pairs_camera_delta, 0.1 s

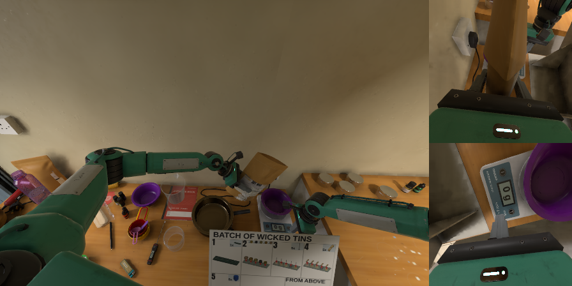R 348 381 725, -14 76 63, 16 -61 77, 0. L 151 186 750, 76 54 36, -7 62 -78, 59. Base. Head 18 38. Camera 828, 0 -79 -62

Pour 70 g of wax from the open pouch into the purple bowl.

R: position x=+0 y=+0 z=+0 grip=+1 | L: position x=+27 y=+0 z=-1 rotation rx=+0.4 ry=-4.0 rz=+5.1 grip=-9 | base forward=+0 left=+0 turn_left=+0.0 | head pan=-0.1 tilt=+0.0
